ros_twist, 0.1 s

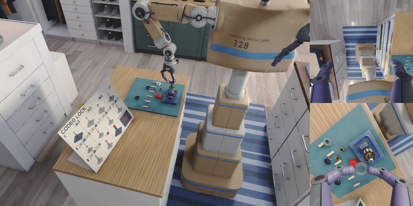R 8 -425 145, 0 0 -100, 62 79 0, 26, tips 0 -22 130, 0 20 131. L 396 82 616, 1 0 -100, 0 -100 0, 126, tips 0 75 146, 0 -74 147. Base. Camera 1119 -258 1062, -69 -16 -70, -22 98 -1

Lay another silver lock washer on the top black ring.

right_twist: {linear: {x: 0.009, y: 0.070, z: -0.008}, angular: {x: 0.00, y: 0.00, z: 0.00}}
right_gripper: {position: 0.024}
right_thumb: {thumb_x: 0.000, thumb_y: 0.000, thumb_z: 0.000}
right_index: {index_x: 0.000, index_y: 0.000, index_z: 0.000}
left_twist: {linear: {x: 0.000, y: 0.000, z: 0.000}, angular: {x: 0.00, y: 0.00, z: 0.00}}
left_gripper: {position: 0.126}
left_thumb: {thumb_x: 0.000, thumb_y: 0.000, thumb_z: 0.000}
left_index: {index_x: 0.000, index_y: 0.000, index_z: 0.000}
cmd_vel: {linear: {x: 0.000, y: 0.000}, angular: {z: 0.00}}
